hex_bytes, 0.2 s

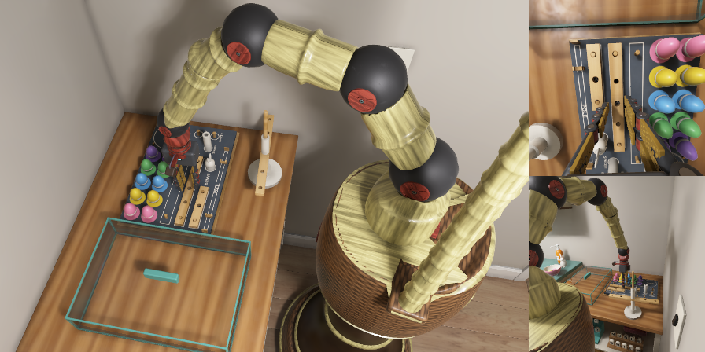R -221 1168 769, 1 100 -1, -99 1 16, 32. Base. Camera 1236, 1 83 56, 100 -1 0

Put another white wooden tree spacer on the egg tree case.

7A373161D7FB7F17FFB30800800800
